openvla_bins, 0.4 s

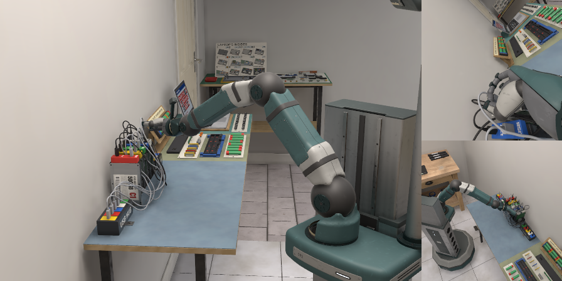R -250 -56 1790, -98 1 18, 18 7 98, 0, tips 19 39 106, 22 52 108, 6 45 63. Base. Camera 681, -2 -96 -29

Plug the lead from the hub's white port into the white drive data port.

132 134 126 127 129 123 0 128 128 128 128 128 128 128 128 128 128 128 128
